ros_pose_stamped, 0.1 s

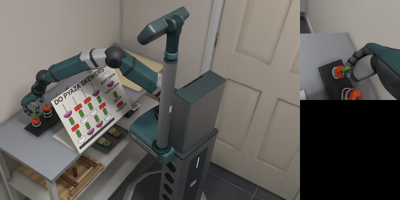R 536 473 108, -11 -10 -99, 72 68 -15, 9, tips 15 34 124, 21 59 125, 4 57 125. Base. Camera -736 985 1345, 52 -55 -66, -70 -72 5
pose: {position: {x: 0.5358, y: 0.4728, z: 0.1078}, orientation: {x: -0.393, y: -0.916, z: 0.070, w: 0.030}}
gripper: {position: 0.0086}
thumb: {thumb_x: 0.0148, thumb_y: 0.0343, thumb_z: 0.1244}
index: {index_x: 0.0209, index_y: 0.0588, index_z: 0.1254}
middle: {middle_x: 0.0036, middle_y: 0.0570, middle_z: 0.1250}
base: {forward: 0.0000, left: 0.0000, turn_left: 0.000}

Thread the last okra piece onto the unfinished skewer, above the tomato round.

pose: {position: {x: 0.5359, y: 0.4728, z: 0.0937}, orientation: {x: -0.394, y: -0.916, z: 0.072, w: 0.031}}
gripper: {position: 0.0000}
thumb: {thumb_x: 0.0154, thumb_y: 0.0445, thumb_z: 0.1213}
index: {index_x: 0.0203, index_y: 0.0524, index_z: 0.1230}
middle: {middle_x: 0.0043, middle_y: 0.0536, middle_z: 0.1238}
